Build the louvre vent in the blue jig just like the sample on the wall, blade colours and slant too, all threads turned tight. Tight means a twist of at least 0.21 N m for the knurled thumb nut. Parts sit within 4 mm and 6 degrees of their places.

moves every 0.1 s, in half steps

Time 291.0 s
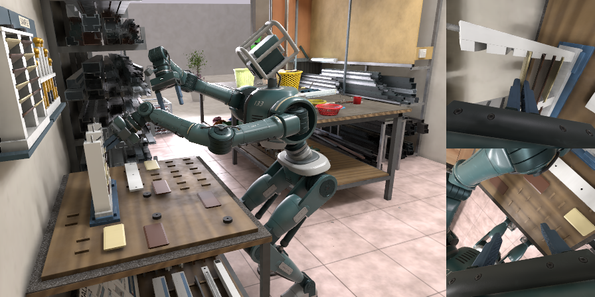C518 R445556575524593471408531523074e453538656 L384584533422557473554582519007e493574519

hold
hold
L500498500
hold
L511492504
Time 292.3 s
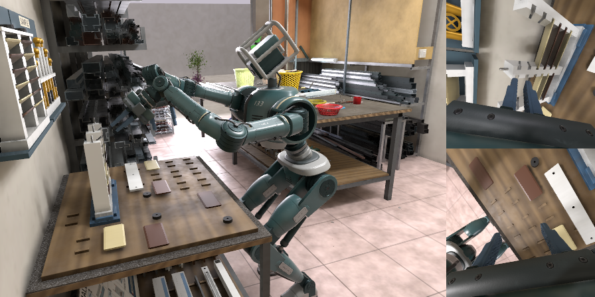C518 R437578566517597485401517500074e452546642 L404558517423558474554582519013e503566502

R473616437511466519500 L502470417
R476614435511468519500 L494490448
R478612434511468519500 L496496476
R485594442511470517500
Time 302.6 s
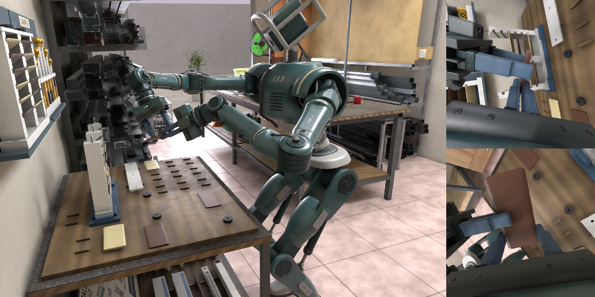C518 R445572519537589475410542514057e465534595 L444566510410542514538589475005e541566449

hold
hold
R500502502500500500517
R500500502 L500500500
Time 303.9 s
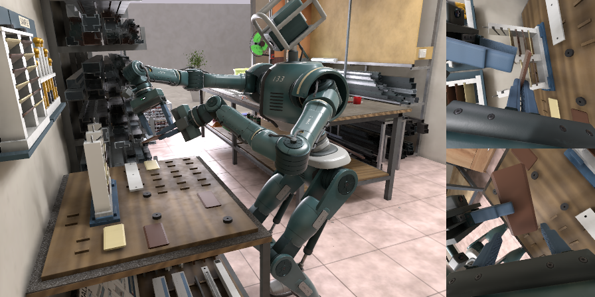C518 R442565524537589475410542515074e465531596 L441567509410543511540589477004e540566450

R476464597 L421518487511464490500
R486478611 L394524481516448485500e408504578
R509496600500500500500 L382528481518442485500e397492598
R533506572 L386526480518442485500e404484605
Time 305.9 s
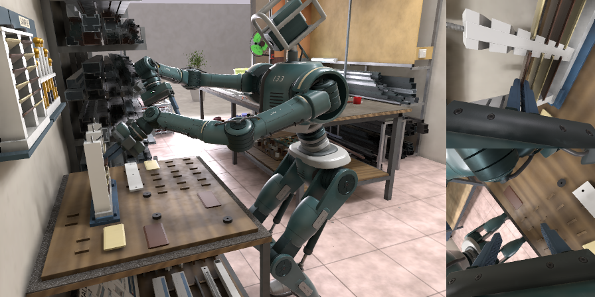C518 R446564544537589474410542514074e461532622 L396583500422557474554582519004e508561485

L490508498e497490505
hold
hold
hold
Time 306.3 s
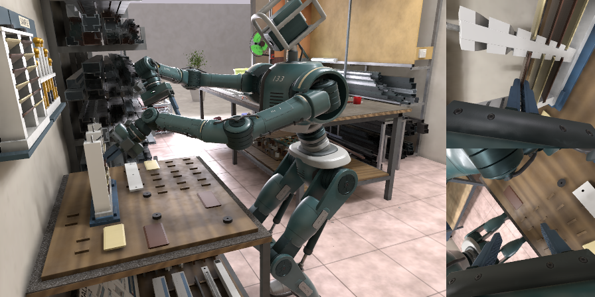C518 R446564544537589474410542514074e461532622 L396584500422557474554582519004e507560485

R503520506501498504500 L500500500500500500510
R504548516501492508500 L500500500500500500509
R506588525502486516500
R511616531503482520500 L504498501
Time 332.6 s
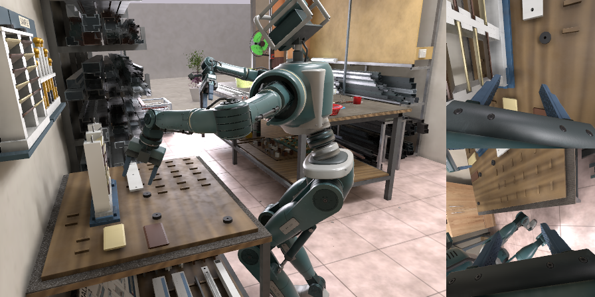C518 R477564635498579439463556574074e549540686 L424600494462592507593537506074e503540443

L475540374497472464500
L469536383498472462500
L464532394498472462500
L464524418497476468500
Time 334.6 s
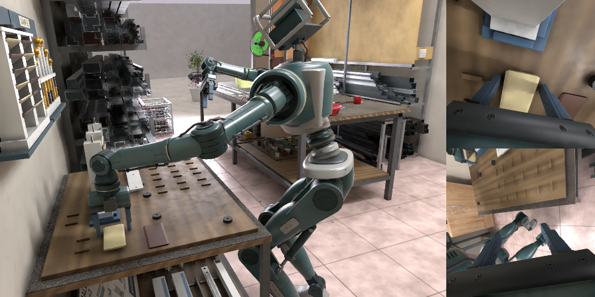C518 R477564635498579439463556574074e549540686 L413626462499600500594501534074e487557457

hold
hold
hold
hold
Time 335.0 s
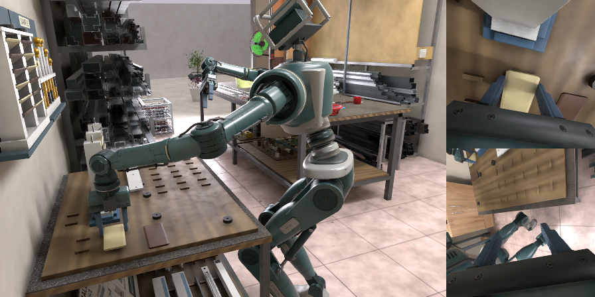C518 R477564635498579439463556574074e549540686 L413626463499600500594501534057e487557457

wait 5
L502500498
hold
hold
hold
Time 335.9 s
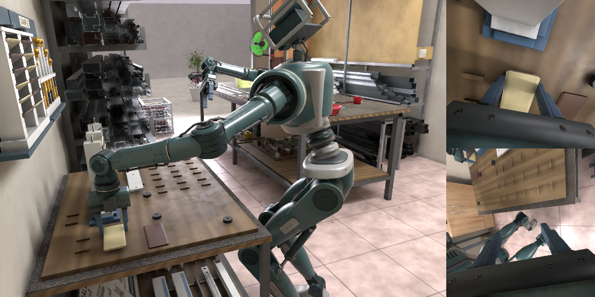C518 R477564635498579439463556574074e549540686 L413626462499600500594501534057e487557457

L498482500
L498466500
L500456500
L500460500
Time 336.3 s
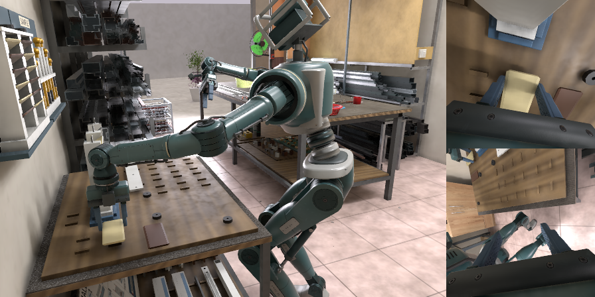C518 R477564635498579439463556574074e549540686 L413620462499600500594501534057e487555456

L500474500
hold
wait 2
L500500500
B500500501
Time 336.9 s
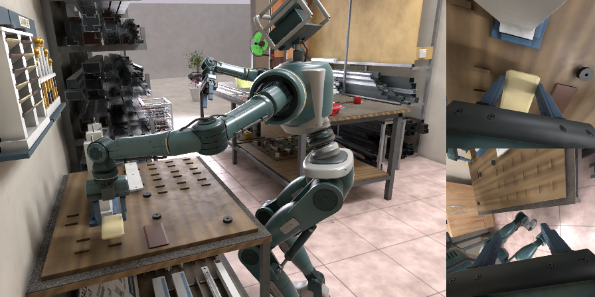C518 R477564635498579439463556574074e549540686 L413617462499600500594501534057e488554455

B500500508
B500500520
B500499535
B500499549
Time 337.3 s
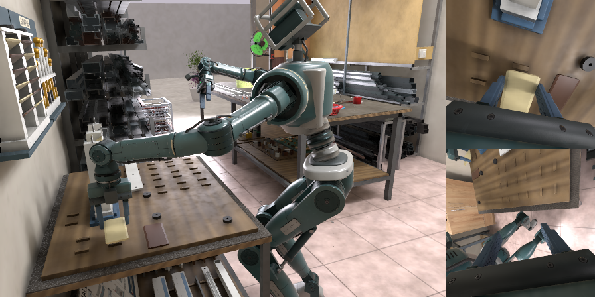C518 R474564630501579439459556572074e543540685 L418617454499600499592501538057e493554451

B500499560
B500499569
B500498574
B500498577
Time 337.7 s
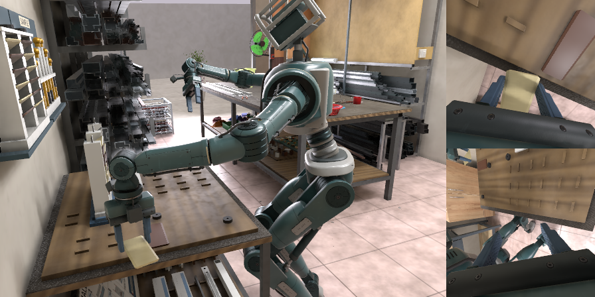C518 R462564611513579440446556563074e519540677 L441617427499600499583501555057e516554438

B499498576
B499499571
B500499564
B500499554
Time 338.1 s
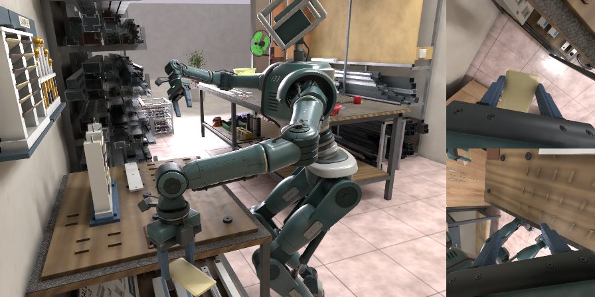C518 R454564587525579444434556551074e497540664 L472617403499600499570501571057e542554429

B500499543
B500499529
B500500514
hold
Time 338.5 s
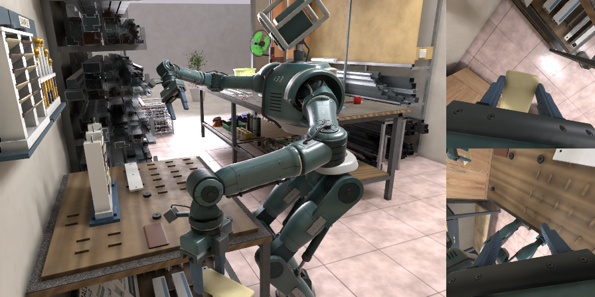C518 R452564576530579447430556544074e487540657 L487617395499600499563501578057e555554427

hold
hold
hold
hold
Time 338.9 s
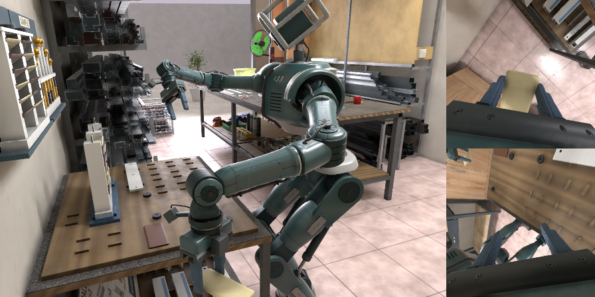C518 R452564576529579447430556544074e488540657 L487617395499600499563501577057e554554427

R502504486499494508460 L491496522504500497500
R503512467501488520460 L481490547507498495500
R505522437501476536460 L464484584513498490500
R505530412501466550462 L454478610518496487500
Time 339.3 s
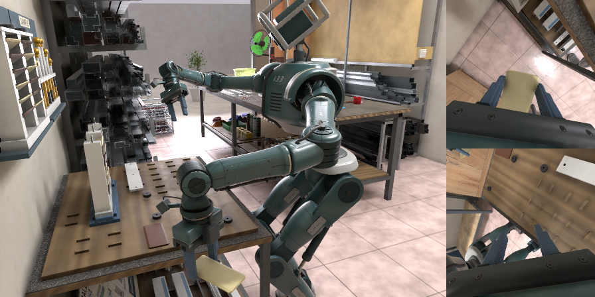C518 R453567567521584450416541535047e486540654 L482615407504600506562493578057e551554428

R507534396501460559500 L446474627520496487500
R506534392501460563500 L444472630522496487500
R508532390501460563500 L444472630522496485500
R506532388499460563500 L446474627522496485500
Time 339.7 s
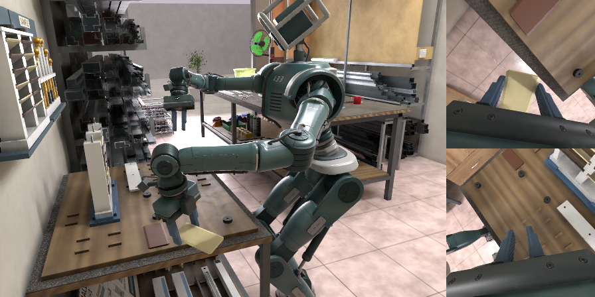C518 R455574545497588453400500507022e480540642 L470609434514597521558475577057e538558433

R505532386499458563500 L446474629522496487500
R508532388501458564500 L446472629520496487500
R507530386501458564500 L444470630520496485500e425494552
R507528386499458565500 L444472630522496485500e423482556
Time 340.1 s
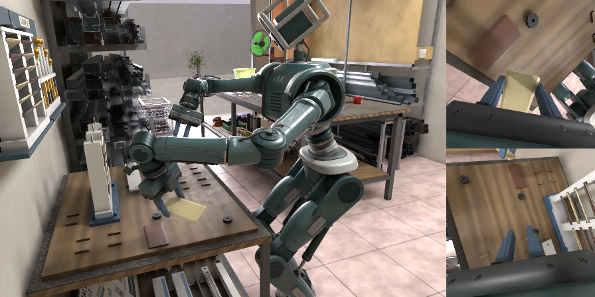C518 R456580521473581449413456477022e477541626 L459603460523591535553458574057e523559443

R507528386499460563500 L446472625522496487500e426480559
R509528385501460563500 L449472621520496487500
R508526390501460561500 L459478595515498490500
R507524398500462557500 L473486565511498494500
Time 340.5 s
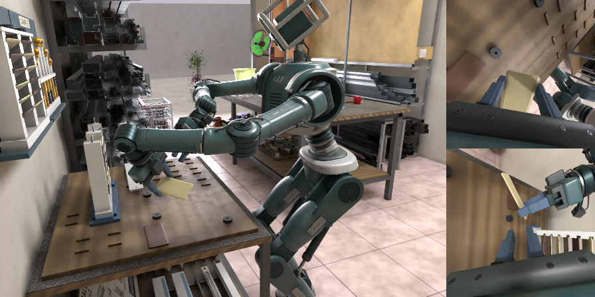C518 R459586498457565438450425456022e476544608 L449598483530583547547444568057e509556456

R506520420499472545500e509512440 L487492532
R504512447498482529500e508508458
R500504476500492514500 L498500502500500500500
hold
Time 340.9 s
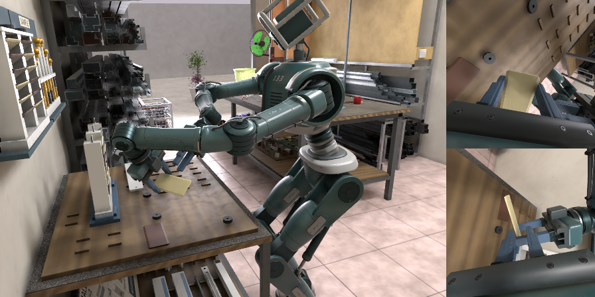C518 R460588488454557432470418451022e478546599 L448597486530582549546443568057e507555459

hold
L502500498
hold
hold
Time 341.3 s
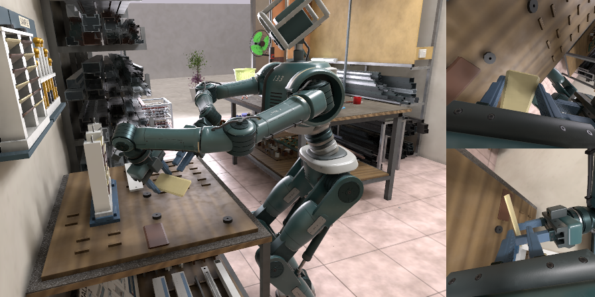C518 R460588488453557432470418451022e478546599 L448597485530582549546443568057e507555459

hold
R498502500
hold
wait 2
R506512499500498500500
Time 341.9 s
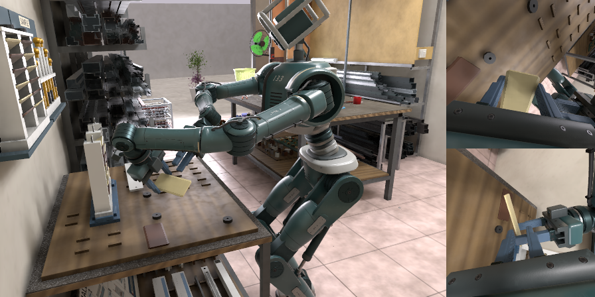C518 R460588488453557432470418451022e478546599 L448597485530582549546443568057e507555459

R512526496502496502500
R502534484
R486532472
R479528469
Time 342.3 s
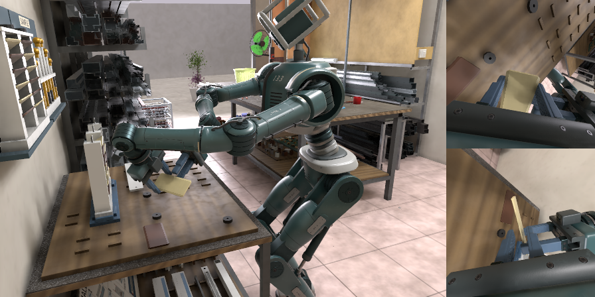C518 R459595484454558432471418450022e479549596 L448597485530582549546443568057e507555459

R482524474500500498478
R490512485
R497504494
hold
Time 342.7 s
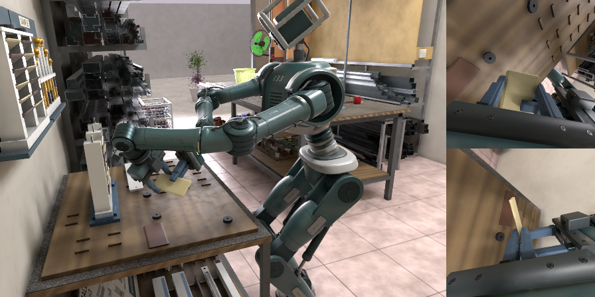C518 R457597481455558432471418450005e481551592 L448597485530582549546443568057e507555459

hold
hold
L500498500500500500517
hold
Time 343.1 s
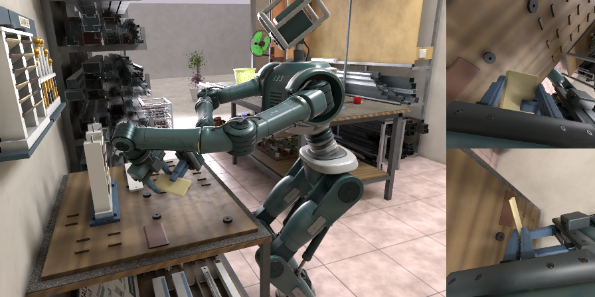C518 R457597481455558432471418450004e481551592 L448597485530582549547443568062e507555458

L498498498
hold
L500500500
hold
L500496498
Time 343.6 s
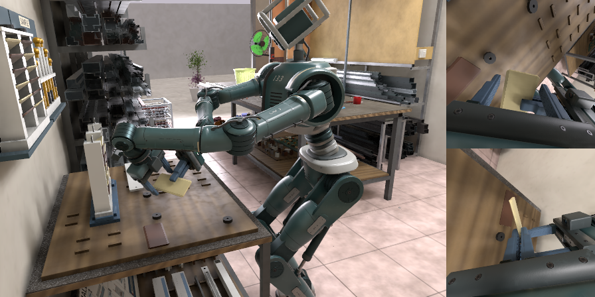C518 R457597481455558432471418450004e481551592 L448597485530582549547443568074e507555459

L492480489
R498498502 L488468473498502502500
R490494514500504500500 L490480447490516512500
R476486528500508500500 L497508422479532523500
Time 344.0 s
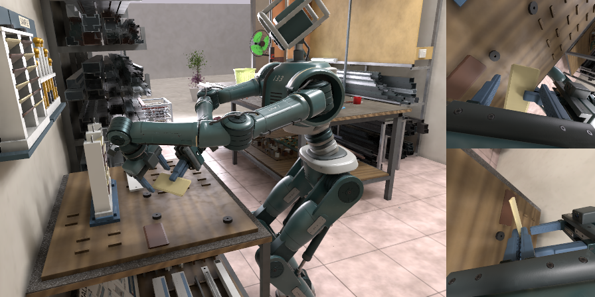C518 R456597482454558433470418450004e480551593 L446593480529584545551446567074e505551459

R453474551498516500500 L504538402471544535500
R432466573498522500500 L511560393466552541500
R422458586498524500500 L514568393464556542500
R420456589500526500500 L512562401465554539500
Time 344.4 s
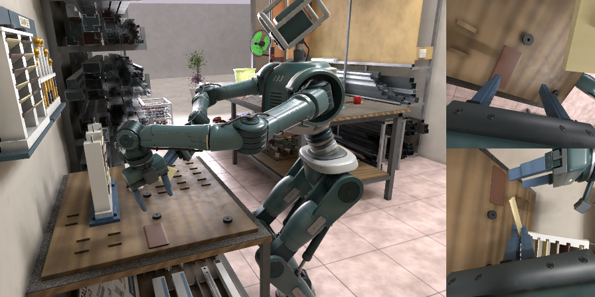C518 R444590496445557439464418456004e477548604 L448603459515598516583479552074e515552448

R416456587500526500500e491468552 L507546424474540530500
R415456583498528498500e495466547 L505530451483526521500e540508468
R413456584498528498500 L500514476492514511500e520510485
R413456582500528498500 L501506492e509510495
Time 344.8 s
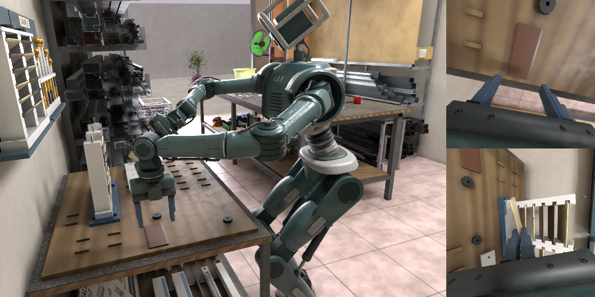C518 R426582514435557450455418464004e476541614 L449611447500600500594500534074e524555441

R410450578498528500500 Le500498500
R410452576498528500500
R409452570498528500500
R414454561500526500500
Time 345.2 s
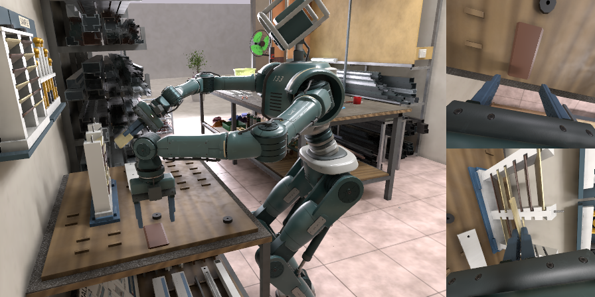C518 R407571529426557464449418475004e476536619 L449610447500600500594500534074e524554441

R434464546500520500500
R456474529498514500500
R480488513
R492496503500502500500
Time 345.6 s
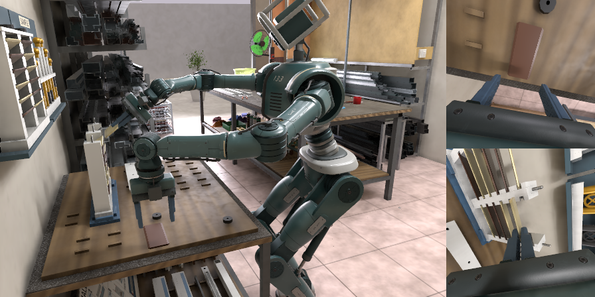C518 R397566536423557471446418481004e476534617 L449610447500600500594500534074e524554441

R500500500
hold
R500502500 L500504500
R496510501 L499520504
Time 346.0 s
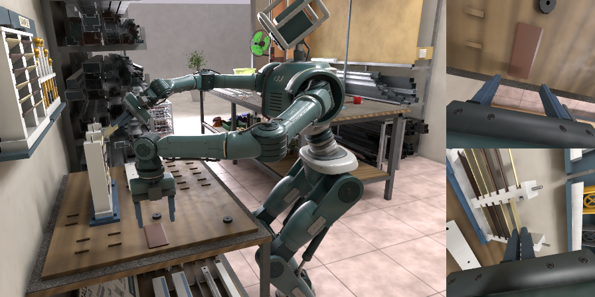C518 R397566536423557472446418481004e476534617 L449611447500600500594500534074e524554441

R494518501 L495540507
R492524499502500500500 L493560509
R486526500 L495568507
R479524495 L497558505
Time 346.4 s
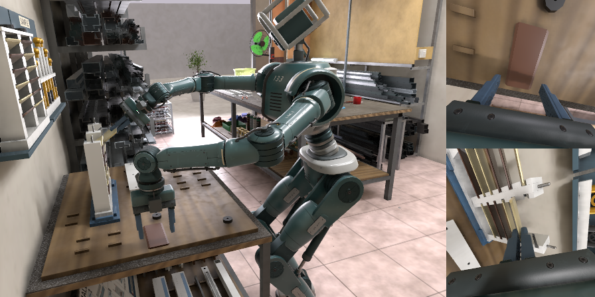C518 R395570536423557472446418480004e476536616 L448622448500600500594500534074e522559443

R473524492 L498542502
R468526487 L498522502
R462530487 L500508500500500500480
R464528487
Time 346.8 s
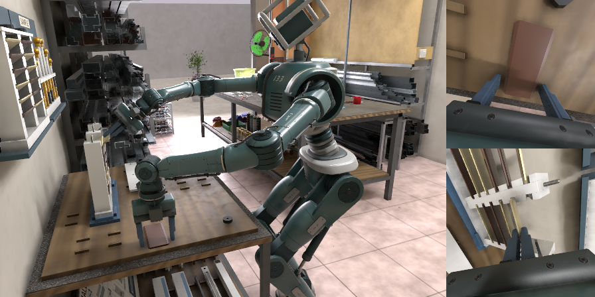C518 R388575534423557472446418480004e476539609 L447627449500600500594500534071e522561444

R472522490
R487512496
hold
hold
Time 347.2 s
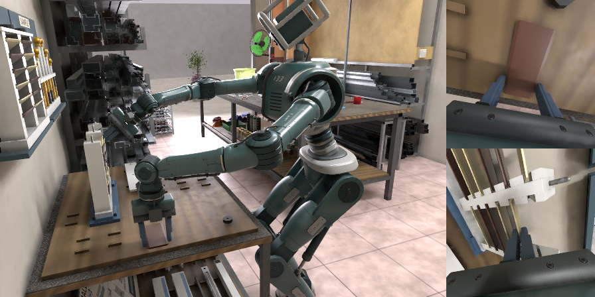C518 R385578532423557472447418480004e477541604 L447627449500600500594500534058e522561445

R500502500500500500510
R500502500500500500509
hold
hold
L504502499
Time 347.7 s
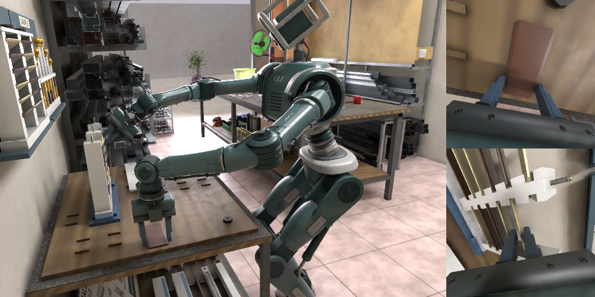C518 R385578533423557472447418480013e477541604 L447627449500600500594500534058e522561445

R500498500 L504488499
R502496502 L501466504502498500500
R515488506 L493440523508492497500
R530480510500500500509 L487426550513486494500
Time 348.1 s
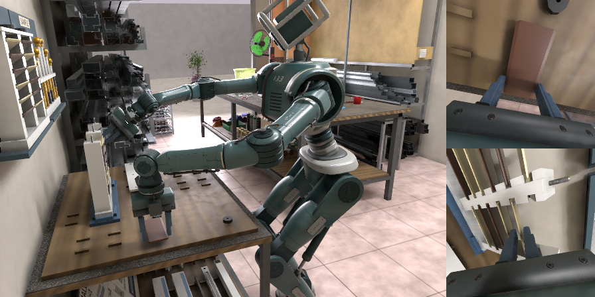C518 R386577533423557472447418480013e477541606 L447620450500600502593499536058e522559444

R550472507502494502500 L481422578521478489500
R569470500505488505500 L476424597527472488500
R590482479508472511500 L473426605530470485500
R603498457510460515500 L473426607530470485500
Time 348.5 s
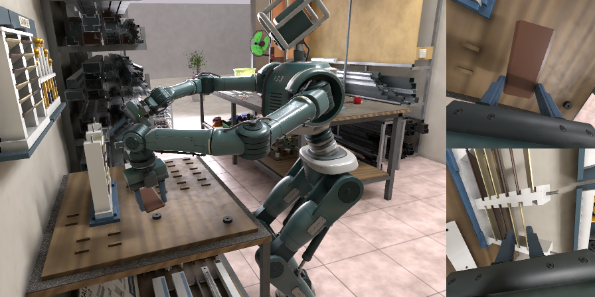C518 R399572532423555466452416473022e476537618 L443605469507598520585484551058e514555450

R609506443513452518500 L473426607530470485500
R610506439513450518500 L473426605530470487500
R609508443513452518500 L471426603530470487500
R603508446513456516500e501492508 L474432597529472488500
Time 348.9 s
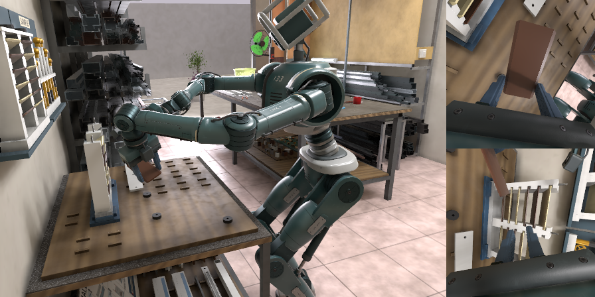C518 R422573521432549446476415453022e476537624 L437589491509590543570464562058e506551459

R579506460510466513500 L479446576523478491500
R553504474507476507500 L485464551515486494500
R525504488503488504500 L491484524508492497500
L497496508
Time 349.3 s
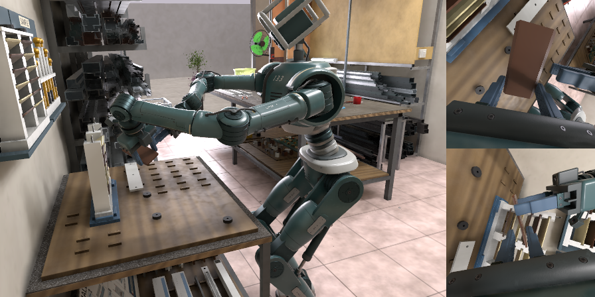C518 R435574515439548436491416446022e476536624 L434581502509584554560453564058e502549464

L500500500
hold
R497500496
R488508486502498500500
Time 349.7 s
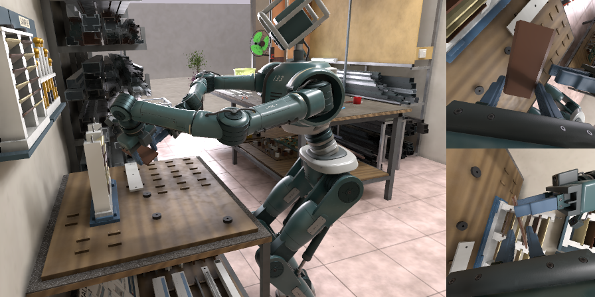C518 R434574515440547436492416446022e476536624 L434581502508584554560453565058e502550464

R476518473
R469526468
R471526470500498500478
R483514480
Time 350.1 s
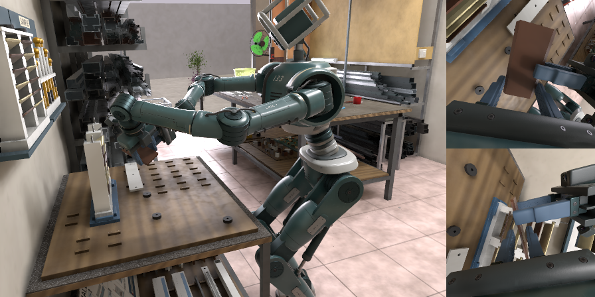C518 R428579508441548436492417445018e476538617 L434581502508584554560453565058e502550464

R495504493500500500500
R500500500
hold
hold
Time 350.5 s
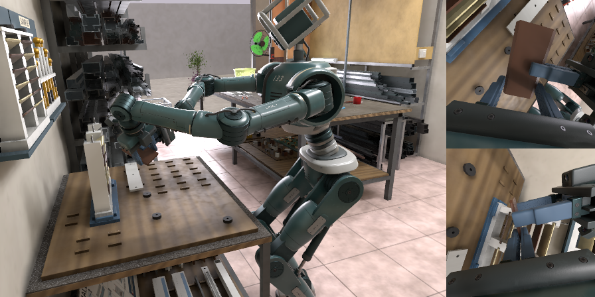C518 R428579508441548436492417445004e476539616 L434581502508584554560453564058e502550464

L500500500500500500516
hold
hold
hold
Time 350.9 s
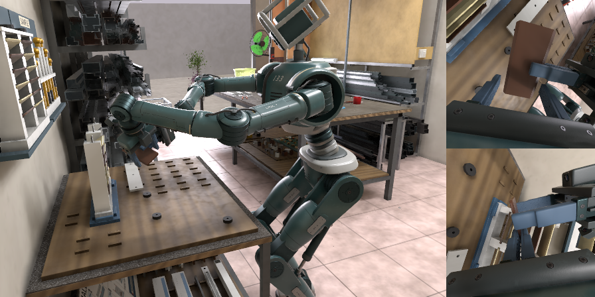C518 R428580508441548436492417445004e476539616 L434581502508584554560453564074e502550464

hold
L500498500
L499496496
L498482488
R498498502 L497470480
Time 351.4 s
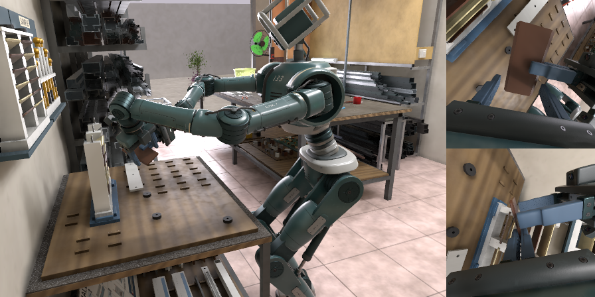C518 R428579508441548436492417445004e476539616 L433578501508584554560453564074e502549464

R488492512497506496500 L496462476
R473484524497516492500 L496464476
R452472545494528485500 L498476486
R434460562491540481500
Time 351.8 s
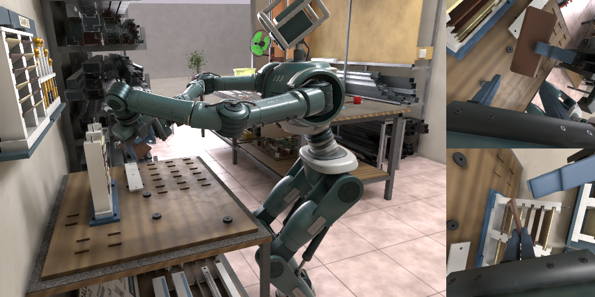C518 R421575515436551443478416450004e476537617 L433572497508584554560453564074e501544464

R422452574489546481500e501468510 L500500500
R418450577489550481500
R418450577487550484500
R426454572488546486500
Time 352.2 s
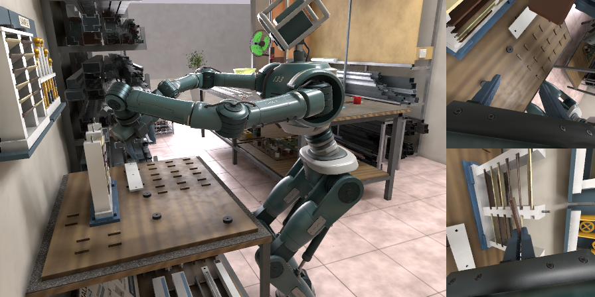C518 R404565530426556463453417469004e476531619 L433572497508584554560453564074e501544464

R445466555491536491500
R465476536493524495500
R482490517498512498500
hold
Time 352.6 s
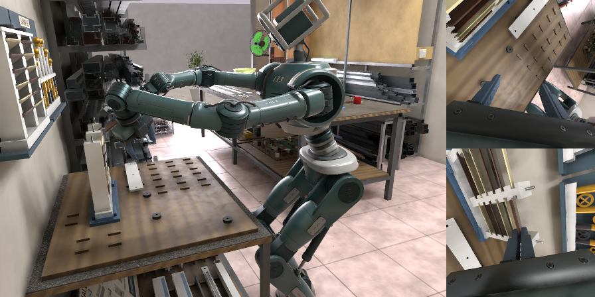C518 R397561537423558473446418480004e477529618 L433572497508584554560453564074e501544464

hold
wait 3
R502500498
hold
hold
